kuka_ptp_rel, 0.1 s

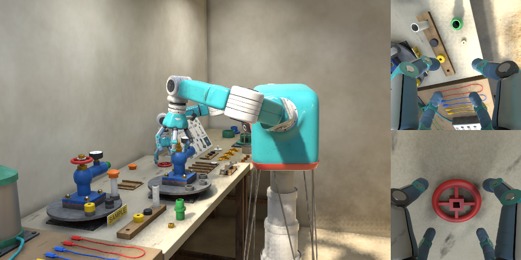R joints 67 45 -70 48 -94 77 49, 591 -379 33, 0 1 -100, -82 57 1, 98, tips 0 -56 123, 55 0 124, 0 56 123, -55 0 123. L joints 69 94 -51 122 -78 90 -120, 386 379 275, 14 0 -99, -97 -22 -14, 62, tips 0 38 123, 37 0 123, 0 -38 123, -38 0 123. Torso joints 450. Base. Camera 101 1750 605, 15 -97 -19, -99 -15 -2

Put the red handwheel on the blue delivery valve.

R: PTP_REL {A1 -0.39, A2 -0.40, A3 -0.11, A4 -0.46, A5 -0.10, A6 -0.54, A7 -0.17}
R: GRIP(98.3)
L: GRIP(62.0)
